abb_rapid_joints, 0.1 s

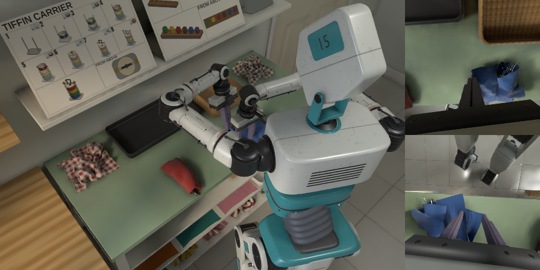R joints 92 -11 -97 85 -88 85 -109, 350 126 828, 2 -3 -100, -40 91 -4, 56. L joints 94 39 -100 90 108 -85 -97, 444 173 833, -24 -13 -96, 56 -83 -3, 2. Torso joints 287. Base. Camera -576 505 1942, 66 -14 -74, -21 -98 0
T_ROB_R: MoveAbsJ [92.3,-10.6,-96.8,84.7,-88.0,84.9,-108.7], vmax, fine, tool0;
T_ROB_R: g_MoveTo 56.0;
T_ROB_L: MoveAbsJ [93.6,39.3,-100.5,90.2,108.4,-85.5,-97.3], vmax, fine, tool0;
T_ROB_L: g_MoveTo 1.7;
Set_torso [287.0];
Set_base [0.0,0.0,0.0];

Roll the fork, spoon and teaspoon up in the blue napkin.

T_ROB_R: MoveAbsJ [91.8,-11.8,-96.9,82.7,-88.4,84.4,-108.9], vmax, fine, tool0;
T_ROB_R: g_MoveTo 45.0;
T_ROB_L: g_MoveTo 0.0;
Set_base [0.1,-0.1,0.0];
